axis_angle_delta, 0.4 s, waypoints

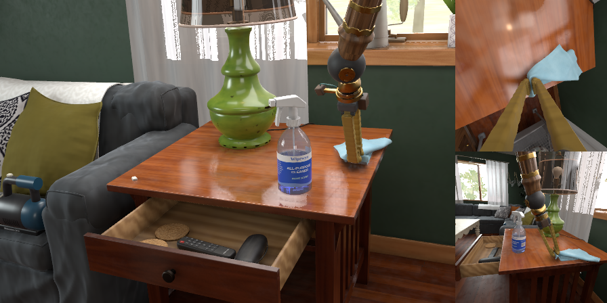R 746 527 680, 43 0 -90, 90 -9 43, 3. Camera -645 274 1188, 85 41 -33, 41 -91 -7

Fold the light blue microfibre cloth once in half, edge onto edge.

position: -1.5 -0.1 -0.7; rotation: -0.42 -0.32 0.85 5.2; gripper: 0.0
